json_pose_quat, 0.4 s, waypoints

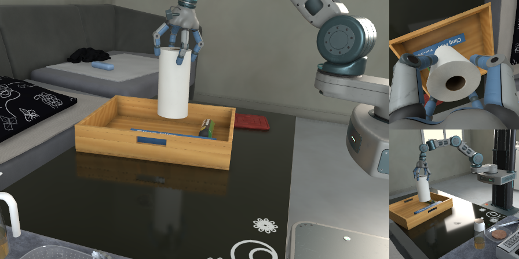R 720 -247 334, 20 -5 -98, 54 -83 15, 101, tips 0 -60 157, 59 0 158, 0 60 158, -61 0 157. Camera 331 920 525, 23 -91 -35, -96 -28 7
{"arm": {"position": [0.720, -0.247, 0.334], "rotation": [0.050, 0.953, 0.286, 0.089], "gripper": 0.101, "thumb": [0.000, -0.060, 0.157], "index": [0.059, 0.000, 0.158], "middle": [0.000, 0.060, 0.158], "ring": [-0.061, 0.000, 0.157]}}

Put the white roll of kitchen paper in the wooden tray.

{"arm": {"position": [0.719, -0.321, 0.324], "rotation": [0.053, 0.963, 0.247, 0.088], "gripper": 0.086, "thumb": [0.000, -0.055, 0.157], "index": [0.051, -0.001, 0.158], "middle": [0.002, 0.052, 0.157], "ring": [-0.052, -0.001, 0.157]}}
